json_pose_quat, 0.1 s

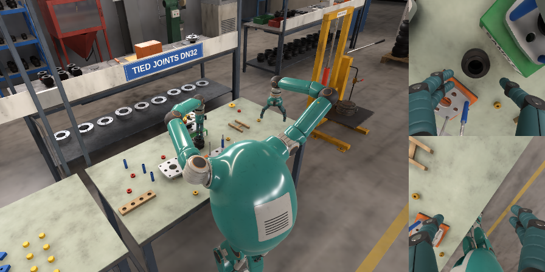R 366 -413 222, 0 0 -100, -66 -75 0, 121, tips 0 -70 145, 12 68 146, -12 68 147. L 570 -12 121, 0 -1 -100, 85 -53 1, 82, tips 0 50 146, 12 -49 147, -12 -49 147. Base. Camera -786 547 1111, 76 -32 -57, -42 -90 -5
{"right": {"position": [0.366, -0.413, 0.222], "rotation": [0.002, 0.936, -0.352, -0.001], "gripper": 0.121, "thumb": [0.000, -0.070, 0.145], "index": [0.012, 0.068, 0.146], "middle": [-0.012, 0.068, 0.147]}, "left": {"position": [0.570, -0.012, 0.121], "rotation": [0.006, 0.874, 0.486, -0.004], "gripper": 0.082, "thumb": [0.000, 0.050, 0.146], "index": [0.012, -0.049, 0.147], "middle": [-0.012, -0.049, 0.147]}, "base": [0.000, 0.000, 0.000]}

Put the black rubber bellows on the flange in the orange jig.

{"right": {"position": [0.367, -0.412, 0.222], "gripper": 0.120, "thumb": [0.000, -0.069, 0.145], "index": [0.012, 0.068, 0.147]}, "left": {"position": [0.576, 0.001, 0.104], "rotation": [0.006, 0.874, 0.486, -0.005], "gripper": 0.083, "thumb": [0.000, 0.050, 0.145], "index": [0.012, -0.050, 0.146], "middle": [-0.012, -0.050, 0.146]}}
